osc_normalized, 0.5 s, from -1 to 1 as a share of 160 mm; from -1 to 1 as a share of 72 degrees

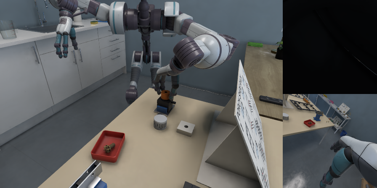R 594 -359 982, 0 0 -100, 100 0 0, 119, tips 21 -14 152, 30 130 154, 6 130 155. L 759 163 843, 1 0 -100, 76 65 1, 49, tips 22 -23 153, 34 -92 155, 9 -93 155. Base. Camera 1468 123 1240, -86 -9 -50, -11 99 0

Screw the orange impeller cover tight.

[0.000, 0.000, 0.000, 0.000, 0.000, 0.000, -1.00, 0.000, 0.000, 0.000, 0.000, 0.000, 0.000, 0.000, 0.000, 0.000, 0.001, 0.003, -0.006, -0.001, -0.001, 0.621, 0.20, -0.001, -0.008, 0.006, -0.006, 0.003, 0.000, 0.000, 0.006, 0.000, 0.000, 0.000, 0.000]
